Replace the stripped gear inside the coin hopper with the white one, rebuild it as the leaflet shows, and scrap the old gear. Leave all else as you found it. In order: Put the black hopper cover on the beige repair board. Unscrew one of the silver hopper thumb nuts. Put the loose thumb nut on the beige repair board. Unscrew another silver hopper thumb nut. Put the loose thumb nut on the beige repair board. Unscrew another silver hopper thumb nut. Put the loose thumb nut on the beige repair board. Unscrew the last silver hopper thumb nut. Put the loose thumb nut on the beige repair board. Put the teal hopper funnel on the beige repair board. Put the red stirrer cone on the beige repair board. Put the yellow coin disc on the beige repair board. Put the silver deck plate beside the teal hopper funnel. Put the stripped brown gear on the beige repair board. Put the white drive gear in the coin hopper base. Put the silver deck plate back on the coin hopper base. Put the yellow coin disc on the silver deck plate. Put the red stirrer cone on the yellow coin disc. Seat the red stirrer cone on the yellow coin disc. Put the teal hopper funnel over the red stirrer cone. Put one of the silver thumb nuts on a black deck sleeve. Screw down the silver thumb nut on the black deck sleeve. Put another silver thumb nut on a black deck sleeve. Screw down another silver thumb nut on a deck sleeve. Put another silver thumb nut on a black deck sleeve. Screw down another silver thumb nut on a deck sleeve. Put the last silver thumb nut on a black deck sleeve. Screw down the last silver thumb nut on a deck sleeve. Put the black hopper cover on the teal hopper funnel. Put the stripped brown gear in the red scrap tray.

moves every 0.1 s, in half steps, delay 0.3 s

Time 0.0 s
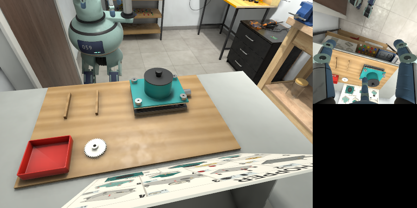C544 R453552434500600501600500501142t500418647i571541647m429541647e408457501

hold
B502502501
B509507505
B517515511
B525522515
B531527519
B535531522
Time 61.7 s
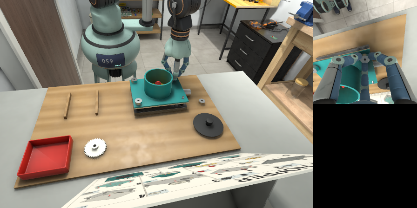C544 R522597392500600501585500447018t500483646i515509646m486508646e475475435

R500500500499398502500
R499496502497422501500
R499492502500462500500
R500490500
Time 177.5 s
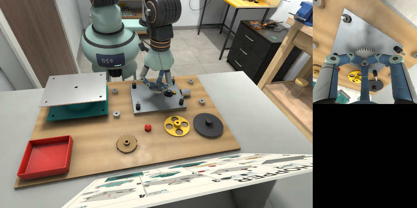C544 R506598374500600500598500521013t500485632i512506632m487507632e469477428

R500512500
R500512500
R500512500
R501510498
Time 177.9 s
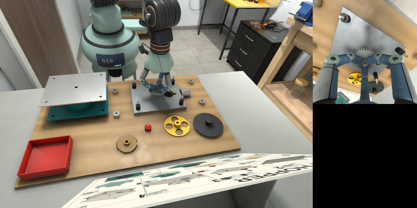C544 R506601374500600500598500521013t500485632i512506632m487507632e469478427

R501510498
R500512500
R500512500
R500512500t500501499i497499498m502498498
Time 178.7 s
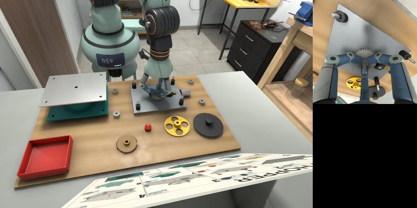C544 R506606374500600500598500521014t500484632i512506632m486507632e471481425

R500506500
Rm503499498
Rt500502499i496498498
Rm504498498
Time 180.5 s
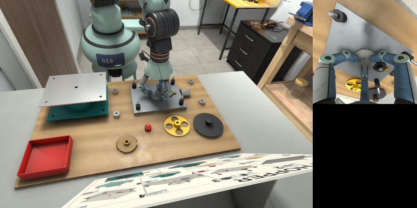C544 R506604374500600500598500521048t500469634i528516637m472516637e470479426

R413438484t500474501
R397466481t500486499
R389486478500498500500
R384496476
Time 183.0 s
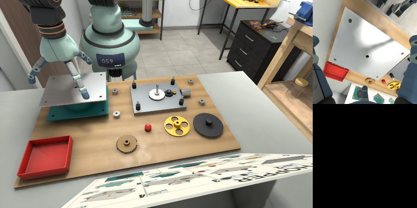C544 R437586361500600500597500522142t500392628i594554630m406554630e441470431

R500550500t500506505i494497504m505497504
R501558498t500512510i488493508m511493508
R500552500t500512510i489494508m511493508
R499530502t500512509i490494507m510494507
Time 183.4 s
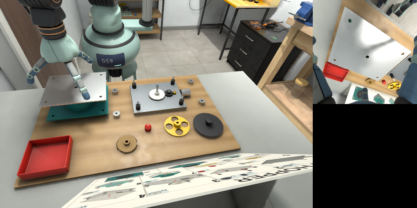C544 R437590361500600501598500522142t500391627i595555629m405555629e441472428

Rt500512508i501501499m503498502
Rt500504502i491495506m510495506
R500502500t500501500i490495506
Ri490494506
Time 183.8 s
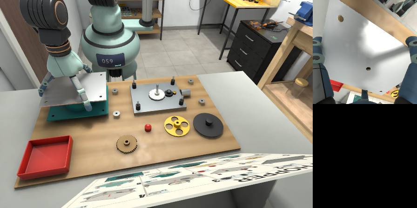C544 R437598361500600501598500522142t500404638i586550635m414549636e441475424

R500502500t500501500i491496505m508497505
hold
R500500500i493498504
R500498500500500500500
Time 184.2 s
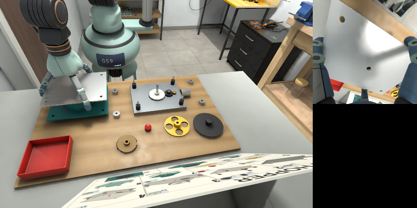C544 R437598361500600501598500522142t500405638i584548636m415548636e441475424

hold
R498498499i492498505m509498505
Rt500502501i491498505m510497505
Rt500503502i489497506m511497506
Rt500504502i488496506m512497506
R498498499t500504502i486496507m513496506
Rt500505502i485495507m514496507
Rt500505502i484495507m515495507
Ri483494508m516495508
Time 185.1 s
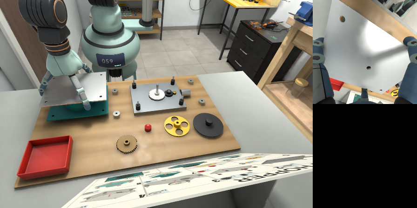C544 R437597361500600501598500522142t500407639i584547637m416547637e441474424

R498500499t500505503i482494508m518494508
Rt500506503i481494509m520494509
Rt500507503i480493509m521493509
Rt500507503i478493509m522492509
R498500499t500507503i477492509m524492509
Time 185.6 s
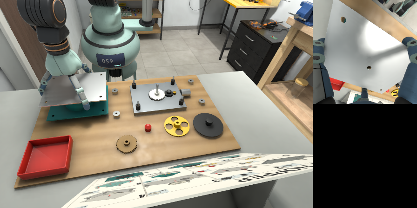C544 R437597361500600501598500522142t500409640i583546637m417546638e441474424

Rt500508504i475491510m525492510
Rt500508504i474491510m526492510
Rt500509503i472491510m527491510
R498502499t500509503i470490510m529490510
Rt500510504i469490511m531490511
Ri467489511m533489511
R497502501t500510504i466489511m534488511
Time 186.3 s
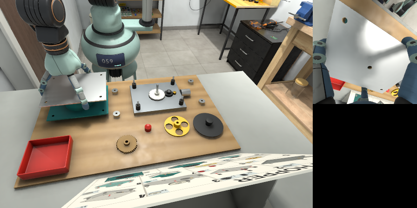C544 R436597361500600501598500522142t500413641i582545638m418545638e441474424

Rt500511504i464488511m536487511
R498502499i462487511m538487511
R498502499t500511504i461487511m540486511
Rt500512504i459486511m541486511
Ri457485511m543485511
R498502499t500513504i455485511m544484511
Ri454484511m546484511
R498502499t500513504i452483510m548483510
Rt500513504i450483510m550482510
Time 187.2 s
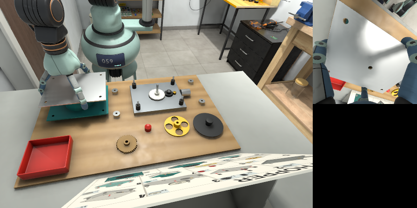C544 R436597361500600501598500522142t500415642i581545638m419545638e440474425

R498502499t500514505i449482510m551482510
Ri447482510m553482510
Rt500515505i446481509m555481509
R498502499t500516505i444481509m556480509
Ri443480509m557480509
R497502501
Rt500518505i443481508
R498502499
Rt500519505i441481508m559480508
Ri440480508m561480508
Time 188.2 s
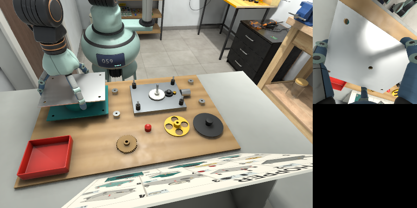C544 R435597361500600501598500521142t500416642i580544639m419544638e440474425

R498502499t500519505i438480507m563479507
Ri437479507m564479507
Rt500519505i435479506m565478506
Ri434478505m567478505
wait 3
Rt500517504i433479505m568478505
R498502499
hold
hold
Rt500515504i432480505m569479505
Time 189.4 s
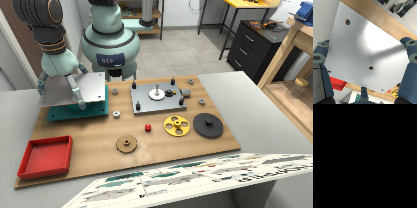C544 R435597361500600501598500522142t500418643i580544639m420543639e440475424

hold
Rt500514504m570480505
hold
Rm570480504
Ri431480504
hold
R498502499t500514504
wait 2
Rt500513504
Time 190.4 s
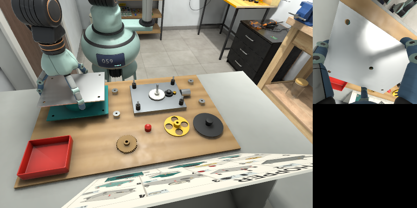C544 R434597361500600501598500521142t500418643i580544639m420543639e440475424

Rm571479504
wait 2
R498500499
R498498499
R500494500
R500492500
Rt500513504
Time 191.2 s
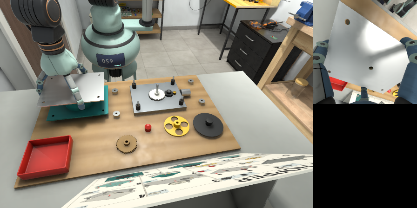C544 R434597360500600501598500521142t500417642i580544639m420543639e440475424

R500496500
hold
hold
R516478503
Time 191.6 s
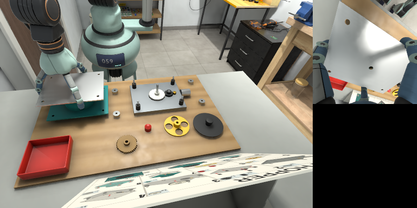C544 R434596360500600501598500522142t500417642i580543639m420543639e440474425

R536462506
R561466512i430480504
R583480517
R594488516
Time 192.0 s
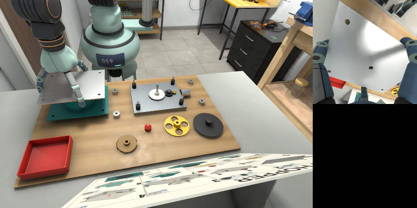C544 R436593361500600501598500522142t500417642i580543639m420543639e440473426

R597496518
R595498519
R595498519
R595498519
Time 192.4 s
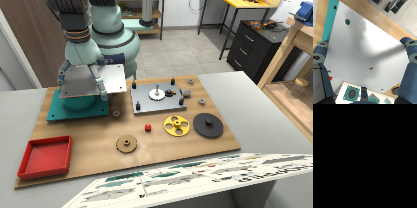C544 R457589365499600501598501522142t500417642i580543639m420543639e448470431

R597498518
R596498517
R595500519501502496500
R593508518
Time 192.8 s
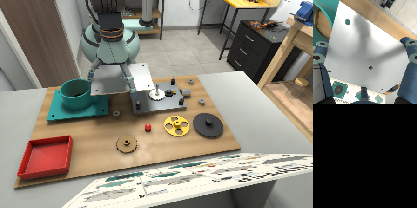C544 R478589368499600500598501521142t500417642i580543639m420543639e455471432

R587518516499500497500
R563532513
R534536505
R512524502
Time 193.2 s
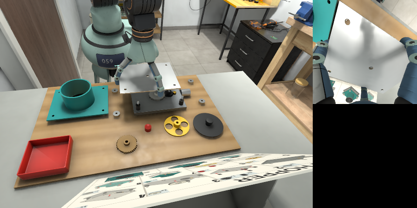C544 R498591372500600500598500521142t500417642i580543639m420543639e464474431

hold
hold
hold
hold
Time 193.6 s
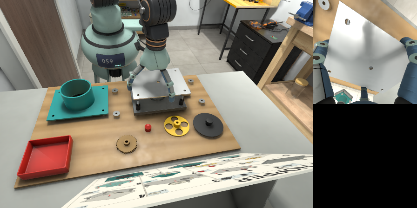C544 R503597373500600500598500521142t500417642i580543639m420543639e467476428

R497500501
R497502503
R497504501
R500508500
R500510500
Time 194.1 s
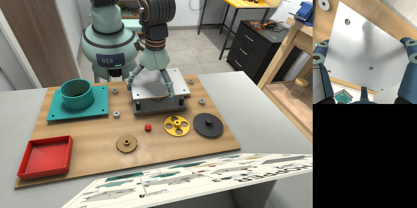C544 R502597373500600500598500521142t500417642i580543639m420543639e467476428

R500510500
R500508500
R500508500
R500510500
